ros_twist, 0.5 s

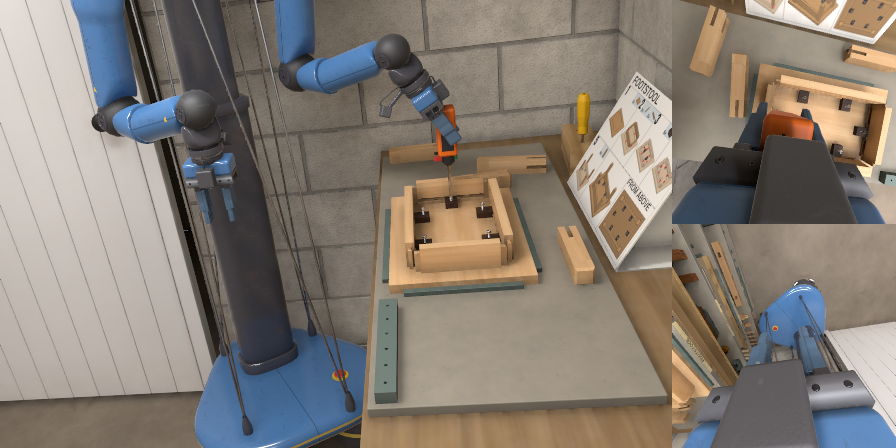R 305 -135 167, 1 0 -100, -50 -87 0, 40. L 364 393 214, 25 44 -86, 87 -49 0, 46. Base. Camera 1602 -407 753, -83 33 -44, 43 89 -13

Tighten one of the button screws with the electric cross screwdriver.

right_twist: {linear: {x: 0.000, y: 0.000, z: 0.000}, angular: {x: 0.00, y: 0.00, z: 0.00}}
right_gripper: {position: 0.040}
left_twist: {linear: {x: 0.000, y: 0.001, z: -0.004}, angular: {x: 0.00, y: 0.00, z: 0.00}}
left_gripper: {position: 0.036}
cmd_vel: {linear: {x: 0.000, y: 0.000}, angular: {z: 0.000}}
